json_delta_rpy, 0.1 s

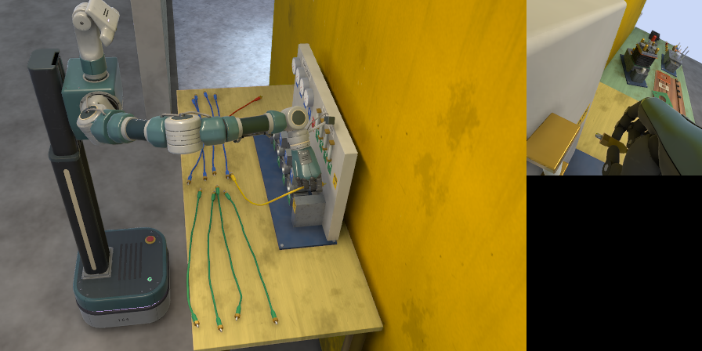R 704 -407 228, 27 1 -96, 2 -100 0, 0, tips 18 35 106, 19 56 108, 7 45 63, -10 43 56, -22 42 51. Base. Camera 334 -1467 1295, 14 72 -68, 99 -15 5

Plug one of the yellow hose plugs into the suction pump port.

{"arm": {"position": {"x": -0.7, "y": -0.4, "z": 0.3}}}
